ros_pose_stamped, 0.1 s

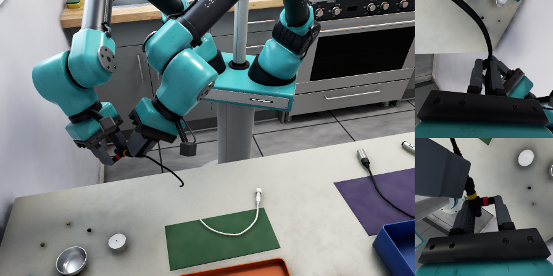R 745 -134 157, 5 39 -92, 94 -34 -9, 36. L 744 -74 185, 39 -56 -73, 54 -51 67, 9. Camera 1184 213 638, -73 -22 -65, -27 96 -2
right_pose: {position: {x: 0.7452, y: -0.1342, z: 0.1572}, orientation: {x: -0.807, y: -0.557, z: -0.132, w: 0.149}}
right_gripper: {position: 0.0364}
left_pose: {position: {x: 0.7440, y: -0.0735, z: 0.1854}, orientation: {x: 0.864, y: 0.345, z: 0.082, w: 0.357}}
left_gripper: {position: 0.0094}

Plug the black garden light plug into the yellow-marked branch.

right_pose: {position: {x: 0.7462, y: -0.1299, z: 0.1582}, orientation: {x: -0.807, y: -0.555, z: -0.134, w: 0.150}}
right_gripper: {position: 0.0002}
left_pose: {position: {x: 0.7453, y: -0.0709, z: 0.1865}, orientation: {x: 0.865, y: 0.342, z: 0.077, w: 0.358}}
left_gripper: {position: 0.0000}
